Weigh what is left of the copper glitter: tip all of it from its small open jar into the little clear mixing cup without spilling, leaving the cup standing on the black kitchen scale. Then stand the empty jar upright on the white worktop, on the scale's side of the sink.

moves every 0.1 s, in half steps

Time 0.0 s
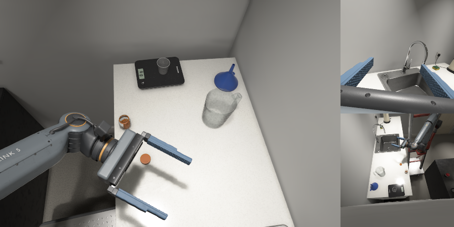C561 R514638274590509457457494410128e395590225

R500500500500500500460
R496504506500498500460
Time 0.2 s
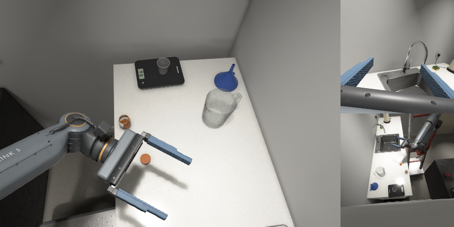C561 R514638274590509457457494410128e395590225

R488508513501496502460
R473518528501492504500
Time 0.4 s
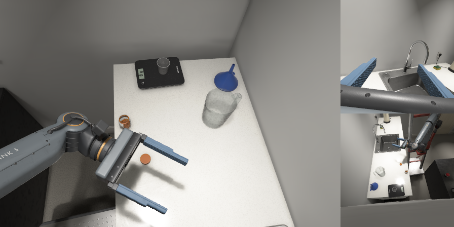C561 R512640276590510459459494409102e395590225

R458530545500488506467
R447538560501484508500
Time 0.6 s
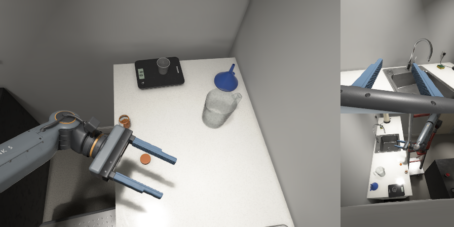C561 R507644282592512463464493407080e395590224

R441544567502480510500
R437546568502480510500
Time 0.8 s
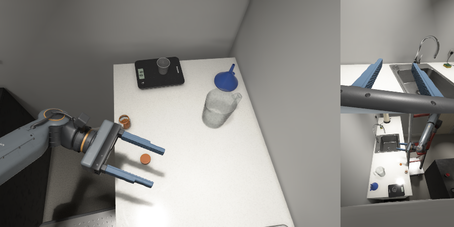C561 R500648290594516471472493404080e396590224

R437548568503480512500
R438548572503480512500
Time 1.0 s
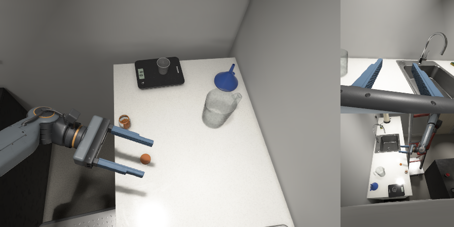C561 R494654297595520478479493403080e396590224

R438548570502480510500
R438550572502480510500
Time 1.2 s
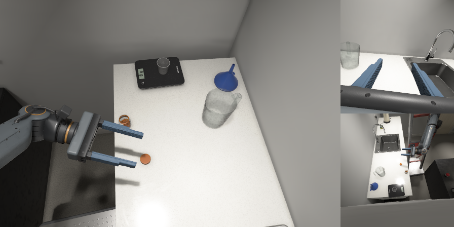C561 R487659305596523485487493401080e397590226

R440550570503480512500
R438552572503480512500
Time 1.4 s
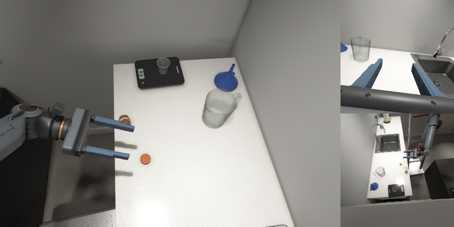C561 R482663311596526491492493401080e398590229

R438552572502480510500
R440552571502480510500
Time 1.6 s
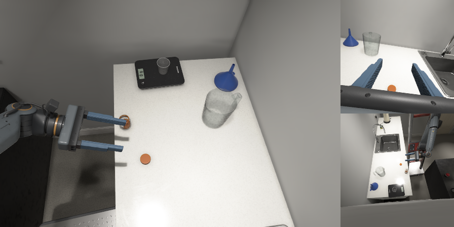C561 R473670321595530500502494400080e398590233

R442554571503478512500
R442556571504478511500
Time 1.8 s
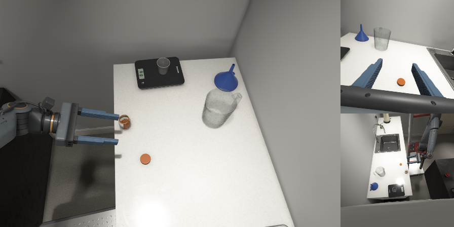C561 R467676329594534508510495401080e398590237

R445558572502480510500
R449562572502480510500
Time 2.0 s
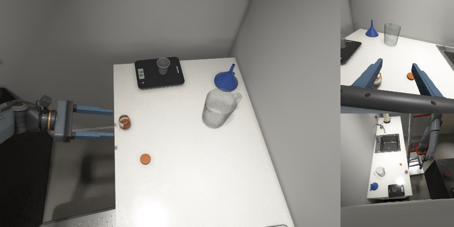C561 R461683337592537514517496402080e398591242

R454566568503480512500
R464564560502482510500
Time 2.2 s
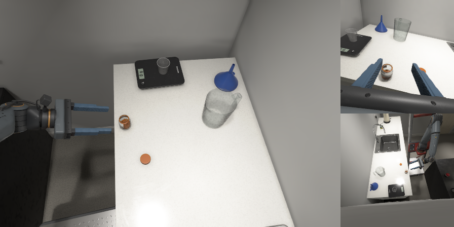C561 R457690344589541521524498403080e397591248

R479558549501484508500
R492546533502486506500
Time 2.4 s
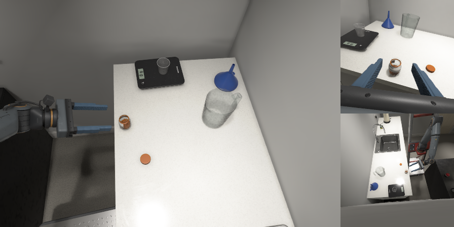C561 R455695348587542525528499404080e397593254

R501532519501490504500
R503518507
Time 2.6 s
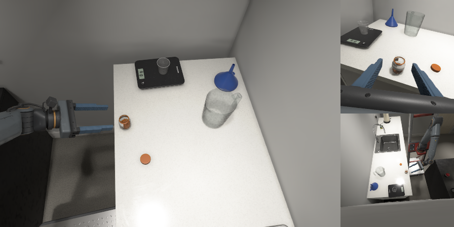C561 R455699350586543529532500405080e397593256

R503506501
R502500499501500502500
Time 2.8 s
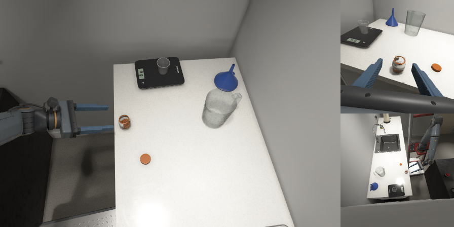C561 R455699351585543529532500405080e397593256

hold
hold
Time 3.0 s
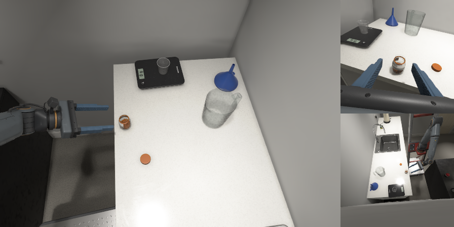C561 R455699351585544529532500405080e397593256

hold
R504508499
R508520499501500497500
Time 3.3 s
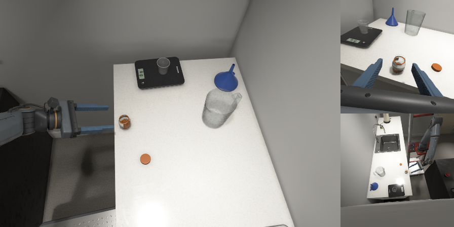C561 R456700350585544529532500405080e397593256

R522534500503500492500
R533544502504500488500
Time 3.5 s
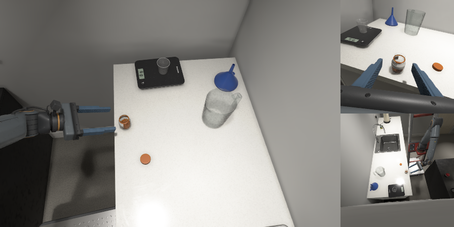C561 R458703350586541529532500405080e397594260

R542544509505500485500
R546536512507500484500
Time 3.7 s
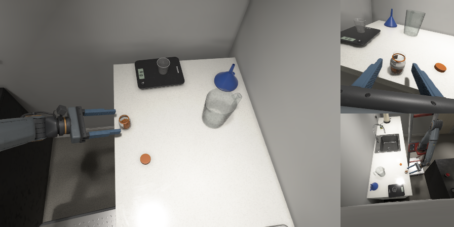C561 R462708351588536530532500405080e398597268

R544526513504500488500
R535516512503500492500
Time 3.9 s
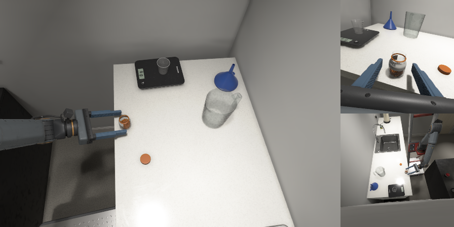C561 R467712352590531530532500405080e400600275

R523510508
R513506506
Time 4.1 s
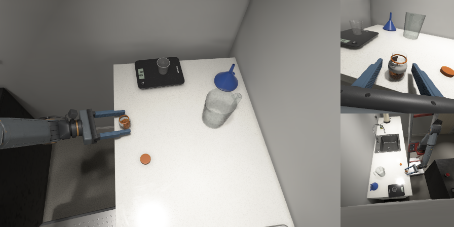C561 R470713353591529531532500405080e401601278

R505502502
R503500501
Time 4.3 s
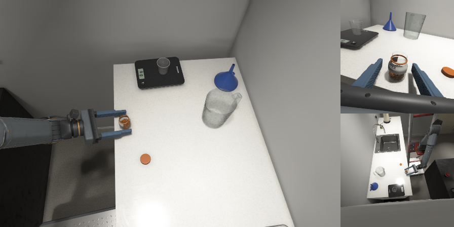C561 R471713354590529531532501405080e402602278

R500498500499500498500
R500500500
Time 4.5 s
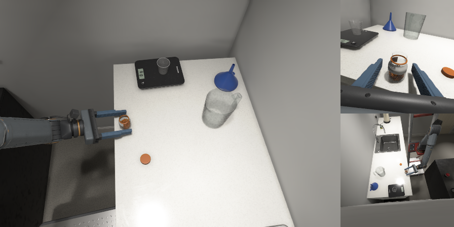C561 R471713354591529531532500405080e402602278

hold
R500500500500500500466
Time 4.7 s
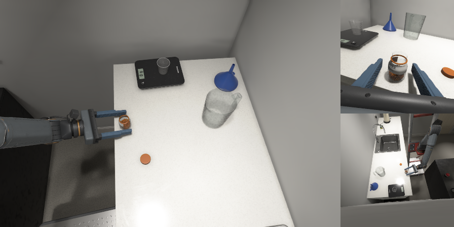C561 R471713354591529531532500405080e402602278

hold
hold
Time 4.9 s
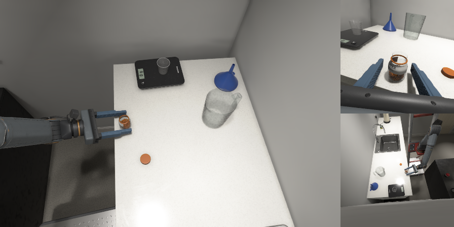C561 R471713354591529531532500405076e402602278

hold
hold
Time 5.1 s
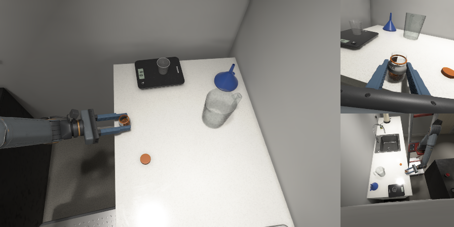C561 R471713354591529531532500405047e402602278

R500500500500500500497
hold
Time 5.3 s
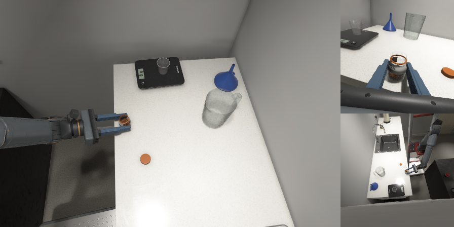C561 R471713354591529531532500405047e402602278

hold
hold
hold
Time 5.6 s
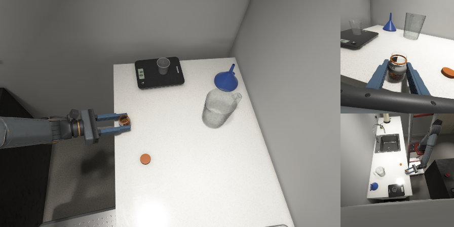C561 R471713354591529531532500405047e402602278

R500488500
R501474502501500502500
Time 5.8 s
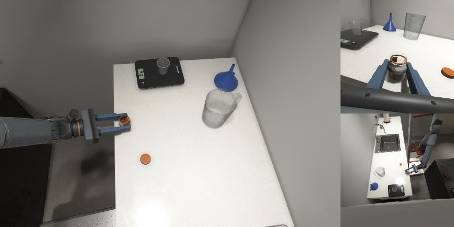C561 R471712354591529531532500405047e402601278

R504450509505500502500
R510432520512502504500
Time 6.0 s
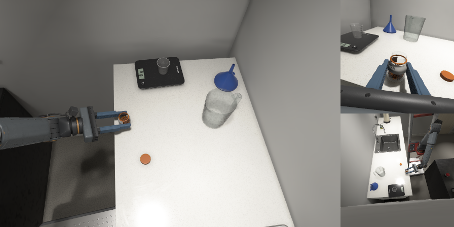C561 R471707355590529531532502405047e402599273

R518422538523506508500
R524420555530508511500
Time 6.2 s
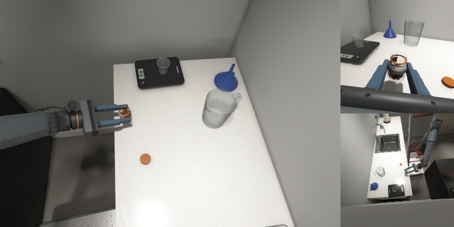C561 R473701357590529532531507405047e402597269

R528426569533508513500
R531438578534508510500
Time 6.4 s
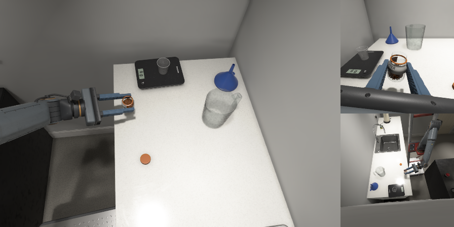C561 R476690366590529532526524406047e403597267

R535454587534508510500
R537462591535506512500
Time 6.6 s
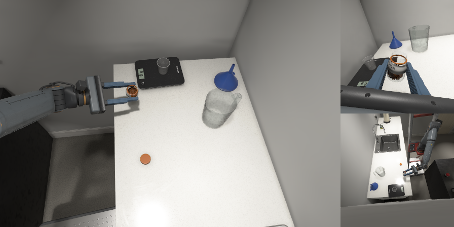C561 R481685375590529533521537409047e404598271

R540470594535506512500
R541478596535508512500
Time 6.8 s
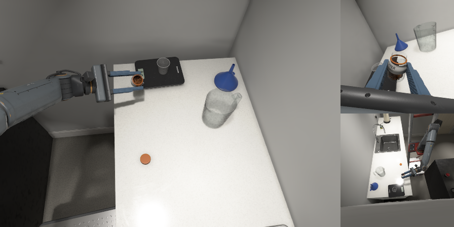C561 R485682386590528534517549415047e406601276

R539488598533506513500
R541494598533506513500
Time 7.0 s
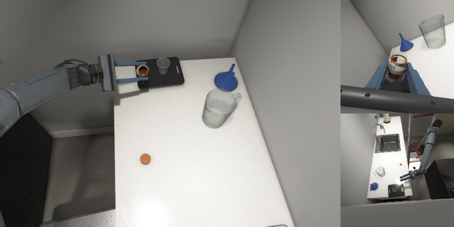C561 R489680394590528534513558419047e408605283

R539502598536506514500
R539508598536506514500
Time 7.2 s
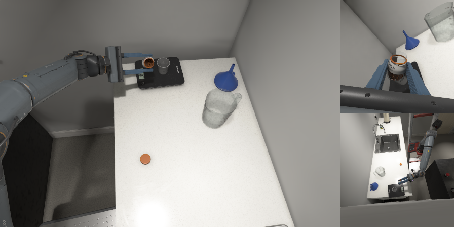C561 R495680407589528536506571430047e411610291

R541514598535506512500
R539520597533506513500
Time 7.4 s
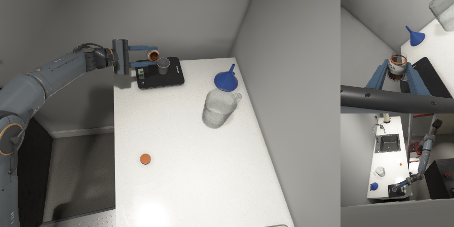C561 R500681418589528537500580440047e414617299

R534524590529506512500
R531526578525504509500
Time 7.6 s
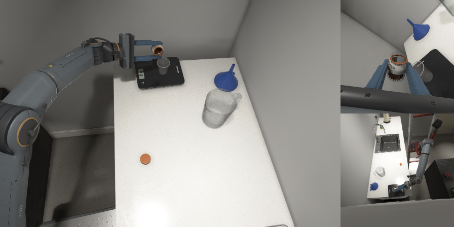C561 R504683428588528537494586449047e416625306

R523524558515502505500
R513516533507500501500
